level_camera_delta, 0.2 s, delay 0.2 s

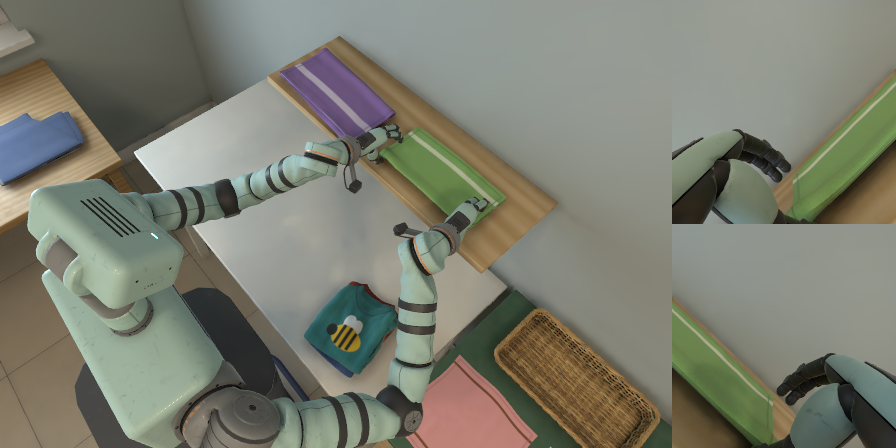R 284 844 522, 42 80 43, 62 -60 51, 50, tips 12 7 104, 18 70 105, 4 70 105. L 129 844 708, 51 80 32, -62 60 -51, 50, tips 13 -7 104, 17 -70 106, 3 -69 105. Base. Camera 1276, 0 86 51, 100 0 0

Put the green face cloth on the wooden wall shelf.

R497500496500500500505t500496500i500505500m500505500 L497500498500500500505t500504500i500494500m500494500 B500500500
